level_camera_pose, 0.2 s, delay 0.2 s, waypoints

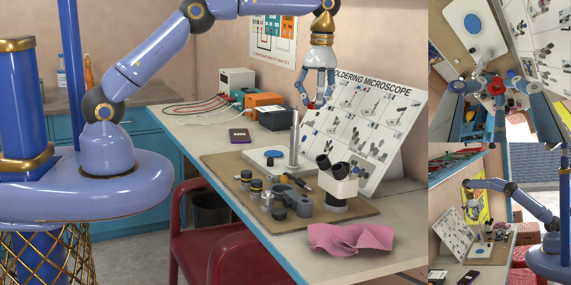R 269 286 1167, -5 100 -7, 83 0 -56, 27, tips 0 -24 147, 13 8 145, -21 13 147. Base. Camera 507, 0 32 95, 100 1 0
R567572542495600493583500444027t500500500i500500500m500500500 B500500500

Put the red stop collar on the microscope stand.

R558568545494600494582501443012t500514494i492494496m515484491 B500499500
